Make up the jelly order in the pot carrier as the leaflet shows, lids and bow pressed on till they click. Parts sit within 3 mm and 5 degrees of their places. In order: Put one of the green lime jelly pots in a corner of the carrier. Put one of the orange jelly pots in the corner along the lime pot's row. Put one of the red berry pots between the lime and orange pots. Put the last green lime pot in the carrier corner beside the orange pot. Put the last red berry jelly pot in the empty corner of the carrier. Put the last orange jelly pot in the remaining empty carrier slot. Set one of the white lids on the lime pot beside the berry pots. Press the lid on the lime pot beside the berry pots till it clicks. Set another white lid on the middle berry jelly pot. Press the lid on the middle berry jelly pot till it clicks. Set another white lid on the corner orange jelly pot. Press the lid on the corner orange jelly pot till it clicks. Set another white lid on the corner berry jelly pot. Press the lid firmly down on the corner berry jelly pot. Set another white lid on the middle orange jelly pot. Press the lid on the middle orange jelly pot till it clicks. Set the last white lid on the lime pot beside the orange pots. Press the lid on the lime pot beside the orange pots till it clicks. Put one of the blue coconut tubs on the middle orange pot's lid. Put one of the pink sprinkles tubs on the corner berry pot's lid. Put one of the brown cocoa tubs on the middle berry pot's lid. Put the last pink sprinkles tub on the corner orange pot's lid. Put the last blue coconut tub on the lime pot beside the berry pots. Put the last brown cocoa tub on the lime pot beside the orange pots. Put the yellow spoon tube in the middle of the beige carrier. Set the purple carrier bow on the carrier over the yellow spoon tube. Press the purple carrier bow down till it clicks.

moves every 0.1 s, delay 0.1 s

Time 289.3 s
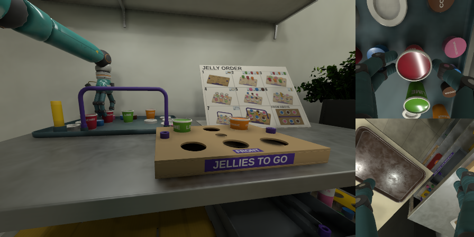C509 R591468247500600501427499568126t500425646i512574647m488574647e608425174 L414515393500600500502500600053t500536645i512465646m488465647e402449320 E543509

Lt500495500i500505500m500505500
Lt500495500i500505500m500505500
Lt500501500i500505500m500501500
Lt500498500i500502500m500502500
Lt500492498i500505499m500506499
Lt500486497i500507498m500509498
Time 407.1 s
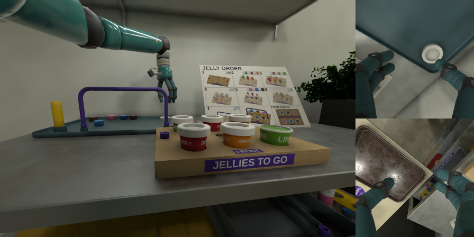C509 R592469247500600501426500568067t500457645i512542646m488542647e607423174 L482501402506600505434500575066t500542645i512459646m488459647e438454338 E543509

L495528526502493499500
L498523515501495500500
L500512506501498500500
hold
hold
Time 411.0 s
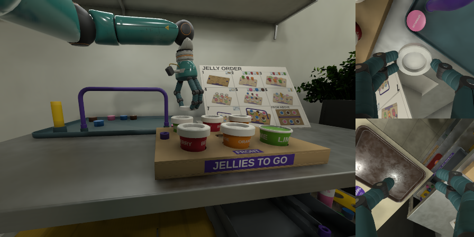C509 R592469247500600500426500568067t500457645i512542646m488542647e607423174 L507504361508599507437499577051t500534645i512467646m488466647e432452336 E543509

L529496454499504500500e522498504
L530496454499504500500e527497504
L531495455499503500500e532496503
L532494456499503500500
L534494457499504500500
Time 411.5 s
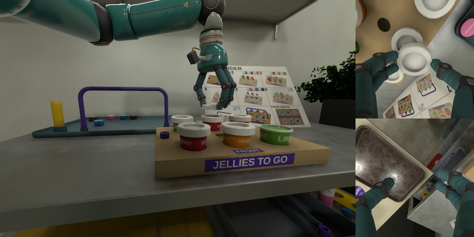C509 R592468247500600500426500568067t500457645i512542646m488542647e607423174 L524501336508599506441500581051t500534645i512467646m488466647e445450338 E543509

L536493459500504499500
L537496460500504500500
L534499463500503500500
L528505470499503500500
L519507480
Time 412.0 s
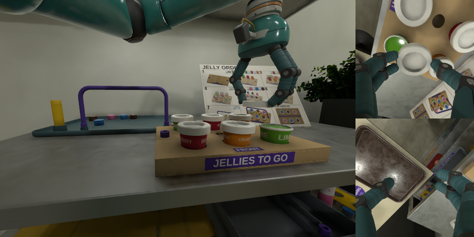C509 R592468247500600500426500568067t500457645i512542646m488542647e607423174 L543498315508600506447499585051t500534645i512467646m488466647e469449337 E543509

L508504491
L502501497
hold
hold
L496506498
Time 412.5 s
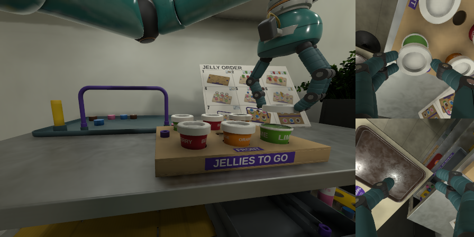C509 R592468247500600500426500568067t500457645i512542646m488542647e607423174 L548500309508600505448500586051t500534645i512467646m488466647e475450336 E543509

L493513496
L494516498
L498515500
L500513500
L500509499
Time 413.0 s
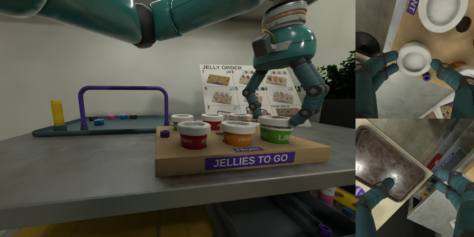C509 R592468247500600500426500568067t500457645i512542646m488542647e607423174 L546507308508600505448500586051t500534645i512467646m488466647e474453337 E543509

L500505500
L500502500
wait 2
Lt500493499i500505499m500506499
Lt500499500i500501500m500501500
Lt500501500i500498500m500498500
Lt500503500i500497500m500497500
Lt500504500i500496500m500496500
Lt500506500i500494500m500494500
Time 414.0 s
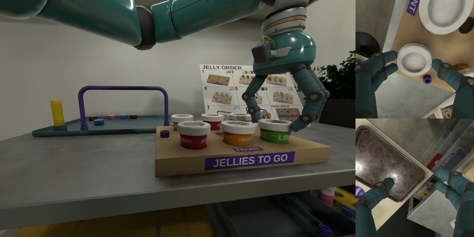C509 R592468247500600500426500568067t500457645i512542646m488542647e607423174 L546508308508600505448500586055t500537645i512464646m488464647e474454337 E543509

hold
Lm500497500
hold
hold
L500496500499500499500
L500488499496501497500
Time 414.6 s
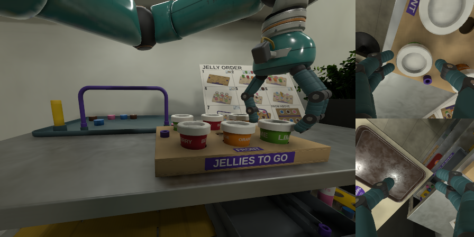C509 R592468247500600500426500568067t500457645i512542646m488542647e607423174 L546508308508600505448500586067t500542645i512459646m488459647e474454337 E543509

L503484494491501494500
L507487487487501492500e488502503
L510494483488501493500e496502501
L510501483e506503499
L508509487
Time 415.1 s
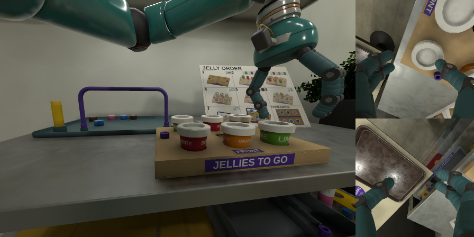C509 R591468247500600501426500568067t500457645i512542646m488542647e607423174 L549503303518598489451519585067t500542645i512459646m488459647e470455338 E543509

L505511493
L502513497
L501515498499501500500
L501516499t500500501
L501515499
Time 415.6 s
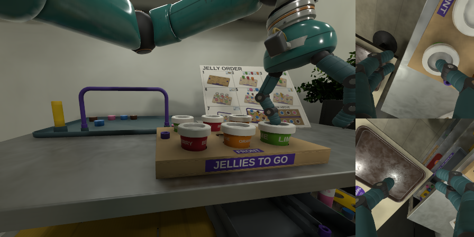C509 R591468247500600501426500568067t500457645i512542646m488542647e607423174 L551506300519598489451519585067t500543644i512459646m488459647e473457337 E543509

Lt500500502
hold
hold
L500502500t500491501i500508500m500508500
L497490501t500496501i500503500m500503500
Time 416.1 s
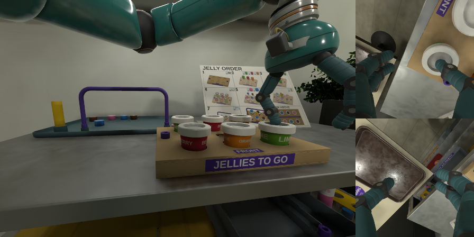C509 R592469247500600500426500568067t500457645i512542646m488542647e607423174 L551506300518598491451517586067t500542644i512459646m488459647e474457337 E543509

L486480505t500485498i500511499m500511499
L471474508499501499500t500473493i500521496m500521496
L458477512500502500500t500498500i500502500m500503500
L452482514501503501500t500500501i500502500m500502500
L450486515501503502500t500510504i500495502m500495502
